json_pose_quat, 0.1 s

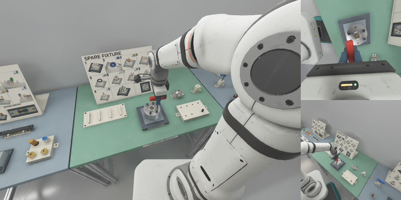R 397 115 1023, 0 0 -100, 98 18 0, 17. Camera 1 150 1489, 65 0 -76, 0 -100 0
{"arm": {"position": [0.397, 0.115, 1.023], "rotation": [0.000, -0.640, -0.769, 0.002], "gripper": 0.017}}

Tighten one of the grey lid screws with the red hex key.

{"arm": {"position": [0.396, 0.115, 1.023], "rotation": [0.000, -0.419, -0.908, 0.002], "gripper": 0.000}}
